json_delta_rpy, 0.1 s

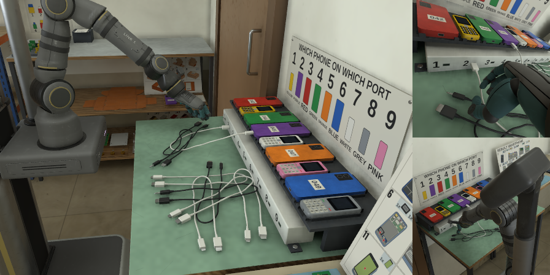R 510 -27 43, 27 25 -93, 68 -73 0, 9, tips 15 24 91, 15 55 92, 5 37 62. Base. Camera 377 -1024 502, 14 88 -46, 99 -14 1

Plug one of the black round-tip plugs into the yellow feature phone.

{"arm": {"position": {"x": 3.8, "y": 2.9, "z": -5.3}, "rotation": {"roll": -0.1, "pitch": 0.0, "yaw": 2.5}}}
